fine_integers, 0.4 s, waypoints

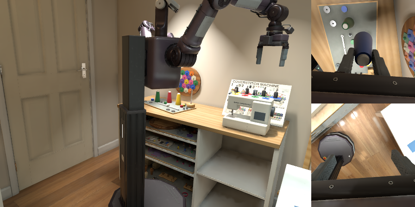R 399 -433 1201, 0 0 -100, 0 -100 0, 110. L 399 609 1068, 0 0 -100, 99 14 0, 34. Base. Camera -469 -1123 1251, 40 88 -25, 92 -40 3
39892,-43274,120079,31413,0,-34,11000,39878,60874,106807,-20622,-23663,-61,3413,0,0,0

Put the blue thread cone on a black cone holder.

39916,-43334,120047,31426,1,-16,11000,39382,57116,113803,-20612,-23658,27,3192,-3,-1,-8
